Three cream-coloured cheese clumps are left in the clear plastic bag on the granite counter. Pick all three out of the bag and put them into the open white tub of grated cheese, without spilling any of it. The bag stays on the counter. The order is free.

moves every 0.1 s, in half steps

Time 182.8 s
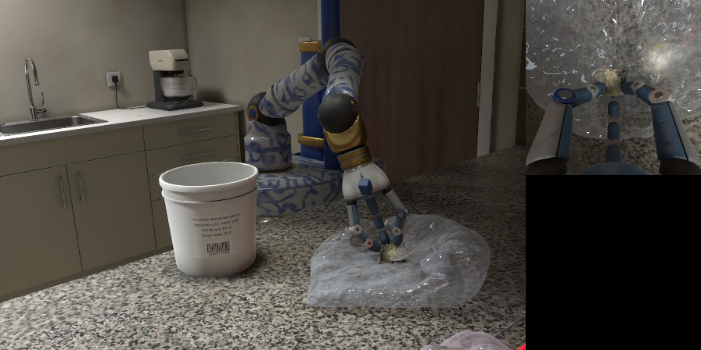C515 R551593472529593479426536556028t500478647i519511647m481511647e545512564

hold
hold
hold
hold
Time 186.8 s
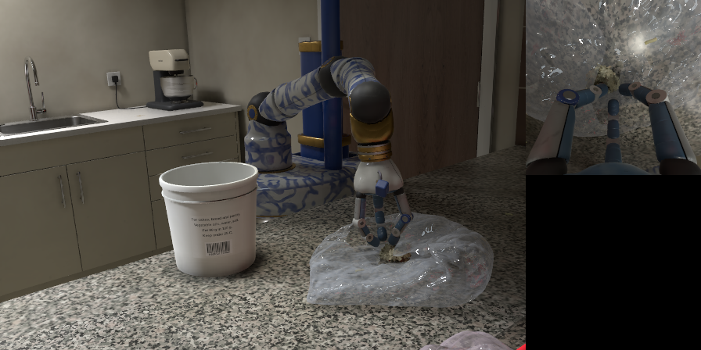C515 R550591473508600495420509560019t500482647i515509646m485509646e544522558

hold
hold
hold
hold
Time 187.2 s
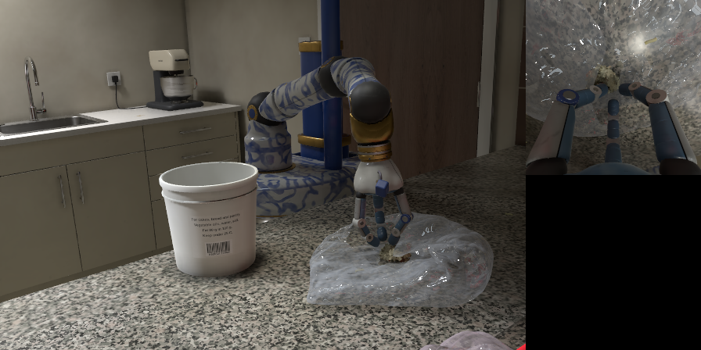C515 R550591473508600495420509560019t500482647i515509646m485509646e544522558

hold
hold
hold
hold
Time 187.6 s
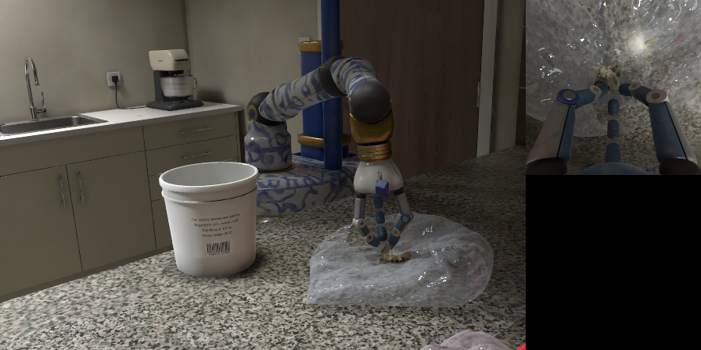C515 R550591473508600495420509560019t500482647i515509646m485509646e544522558

hold
hold
hold
hold
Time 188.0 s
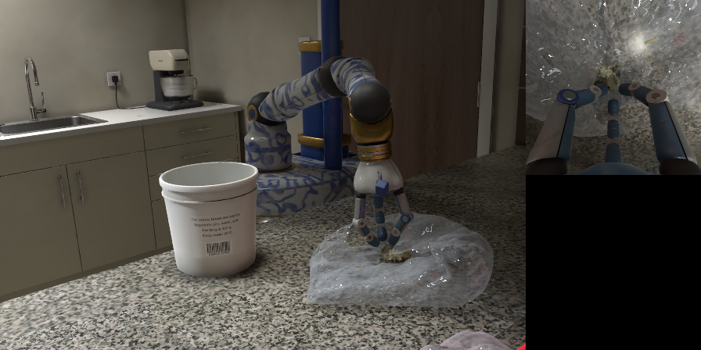C515 R550591473508600495420509560019t500482647i515509646m485509646e544522558

hold
hold
hold
hold
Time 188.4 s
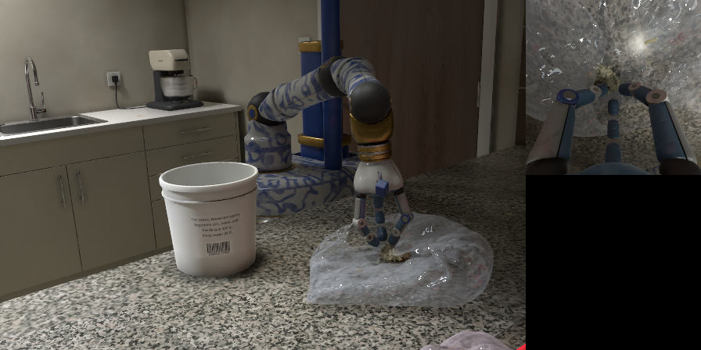C515 R550591473508600495420509560019t500482647i515509646m485509646e544522558

R500502500t500495500i504503500m495503500
R500502500498500498500t500491500i508505500m492505500
R504504500496500496500
R506504497493500495500
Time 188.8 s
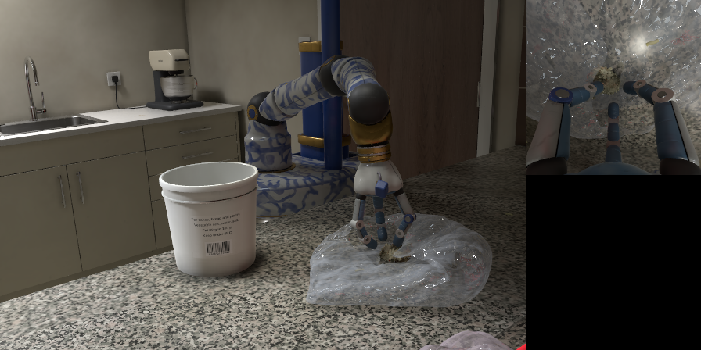C515 R551592473509599493421512560035t500474647i522513646m478513646e545522558

R508506495493500493500
R508506495493500493500
R508504495495500492500
R506502497495500494500
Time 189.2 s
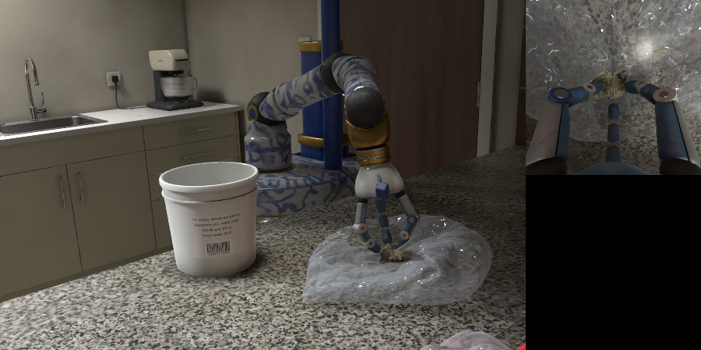C515 R552593472514598489421518559038t500473647i523514646m477514647e546521559

R502500498
hold
hold
hold
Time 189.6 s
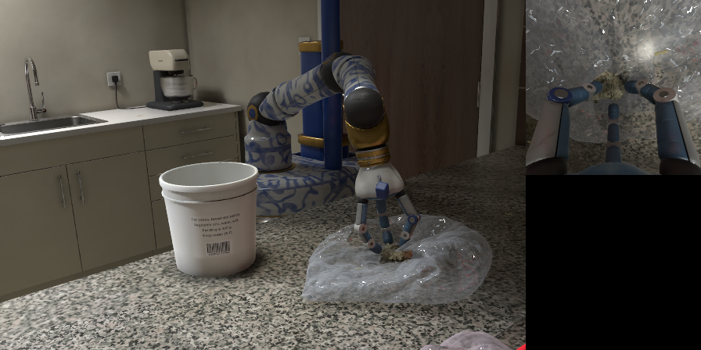C515 R553593471515598488422519559038t500473647i523514646m477514647e546520560

hold
hold
hold
hold
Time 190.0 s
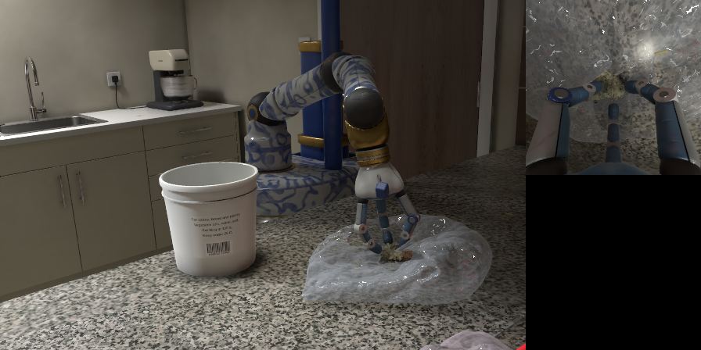C515 R553593471515598488422519559038t500473647i523514646m477514647e546520560

hold
hold
hold
hold
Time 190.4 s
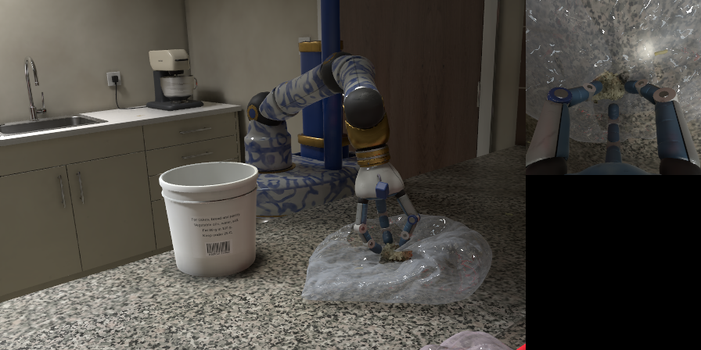C515 R553593471515598488422519559038t500473647i523514646m477514647e546520560

hold
hold
hold
hold
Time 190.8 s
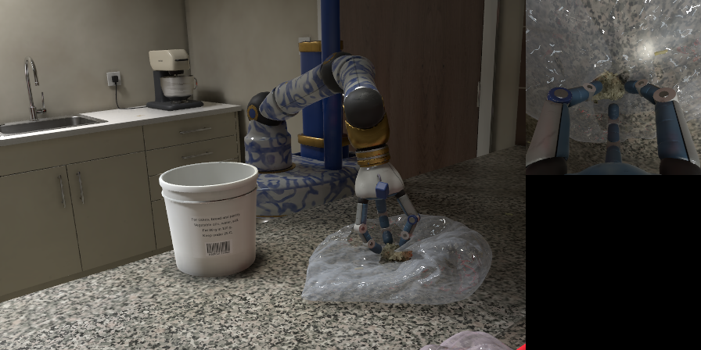C515 R553593471515598488422519559038t500473647i523514646m477514647e546520560

hold
hold
hold
hold
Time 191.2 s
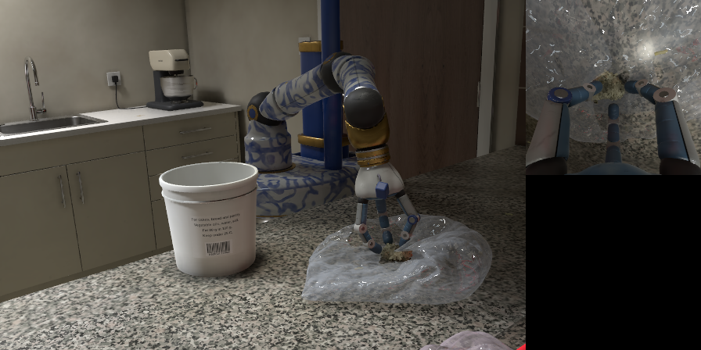C515 R553593471515598488422519559038t500473647i523514646m477514647e546520560

hold
hold
hold
hold
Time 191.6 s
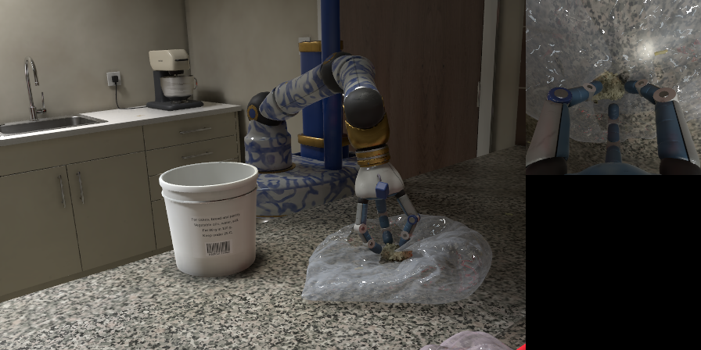C515 R553593471515598488422519559038t500473647i523514646m477514647e546520560

hold
hold
hold
hold
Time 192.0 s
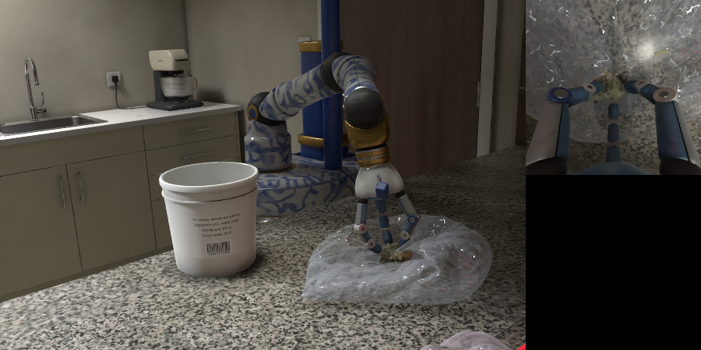C515 R553593471515598488422519559038t500473647i523514646m477514647e546520560

hold
hold
hold
hold
